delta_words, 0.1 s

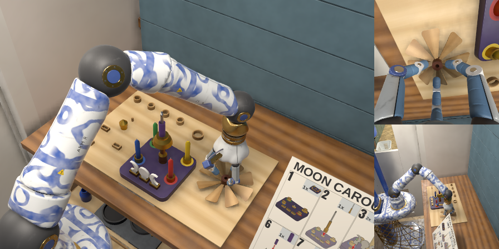R 134 856 641, 0 100 0, -25 0 97, 40, tips 0 -28 147, 24 14 147, -24 14 146. Camera 921, 2 72 69, 100 -3 0

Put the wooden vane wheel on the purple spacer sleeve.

R down 3 away 1 open 1t500500500i500500500m500499500
